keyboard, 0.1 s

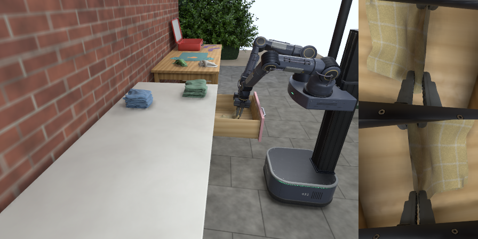R 438 765 1649, -15 99 1, -98 -15 16, 3. L 418 764 1543, -14 99 4, 98 14 -16, 12. Base. Camera 1457, -1 46 89, 100 3 0

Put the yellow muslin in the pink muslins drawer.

R> d1 f2 x3 L> d1 f2 x6
